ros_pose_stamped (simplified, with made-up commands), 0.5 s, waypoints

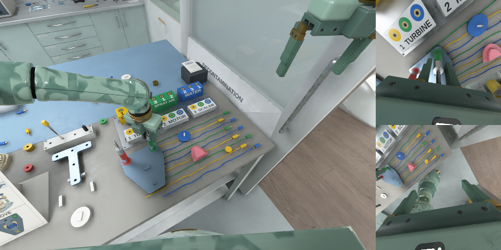R 387 -276 407, 0 0 -100, 0 -100 0, 110. L 451 115 97, 0 -2 -100, -40 -91 2, 32. Base. Head -4 51. Camera 107 -5 592, 62 -4 -78, -6 -100 0
right_pose: {position: {x: 0.3866, y: -0.2762, z: 0.4066}, orientation: {x: 1.000, y: 0.000, z: -0.002, w: 0.000}}
right_gripper: {position: 0.1100}
left_pose: {position: {x: 0.4515, y: 0.1146, z: 0.0972}, orientation: {x: 0.978, y: -0.207, z: 0.000, w: 0.009}}
left_gripper: {position: 0.0316}
base: {forward: 0.0000, left: 0.0000, turn_left: 0.000}
head: {pan: -0.064, tilt: 0.897}

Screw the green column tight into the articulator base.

right_pose: {position: {x: 0.3866, y: -0.2763, z: 0.4061}, orientation: {x: 1.000, y: 0.000, z: 0.000, w: 0.000}}
left_pose: {position: {x: 0.4518, y: 0.1147, z: 0.0975}, orientation: {x: 0.970, y: 0.244, z: 0.003, w: 0.007}}
base: {forward: 0.0004, left: -0.0004, turn_left: -0.001}
